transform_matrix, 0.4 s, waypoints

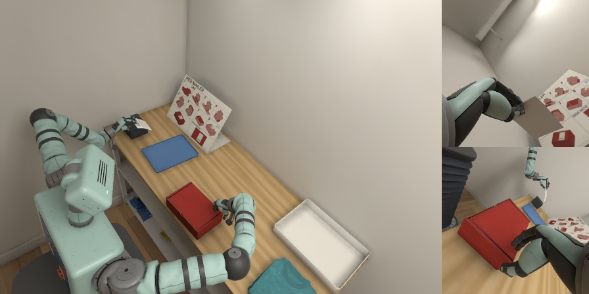R 543 -117 917, 0 0 -100, -6 100 0, 37, tips 13 14 105, 18 64 105, 4 64 105. L 486 535 999, 93 2 -37, -37 -6 -93, 0, tips 13 -34 104, 18 -43 105, 3 -47 105. Base. Camera 14 -565 2012, 51 49 -70, 76 -64 11
right matrix: -0.998 -0.060 -0.002 0.543 -0.060 0.998 0.003 -0.117 0.002 0.003 -1.000 0.917; gripper: 0.037; thumb: 0.013 0.014 0.105; index: 0.018 0.064 0.105; middle: 0.004 0.064 0.105
left matrix: 0.040 -0.371 0.928 0.486 -0.998 -0.058 0.020 0.535 0.046 -0.927 -0.373 0.999; gripper: 0.000; thumb: 0.013 -0.034 0.104; index: 0.018 -0.043 0.105; middle: 0.003 -0.047 0.105
base: 0.000 0.000 0.000

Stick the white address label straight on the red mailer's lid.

right matrix: -0.998 -0.059 -0.002 0.543 -0.059 0.998 0.003 -0.117 0.002 0.004 -1.000 0.917; gripper: 0.038; index: 0.018 0.065 0.105; middle: 0.004 0.065 0.106
left matrix: 0.064 -0.366 0.929 0.484 -0.993 -0.112 0.024 0.374 0.095 -0.924 -0.370 0.996; thumb: 0.014 -0.037 0.102; index: 0.018 -0.041 0.104; middle: 0.004 -0.046 0.104
